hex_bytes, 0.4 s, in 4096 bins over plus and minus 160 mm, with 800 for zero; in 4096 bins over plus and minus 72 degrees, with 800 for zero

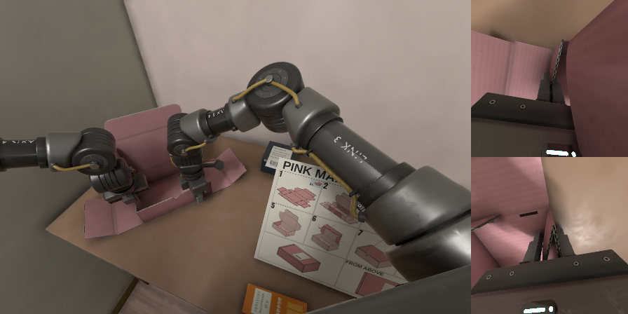R -133 579 382, -2 100 1, 51 2 -86, 30. L -338 562 369, -17 93 33, 88 0 47, 2. Base. Camera 594, 0 71 70, 100 0 0

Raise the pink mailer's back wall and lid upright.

8007B56198007FE805AC47F080082B800800800FFA800800800
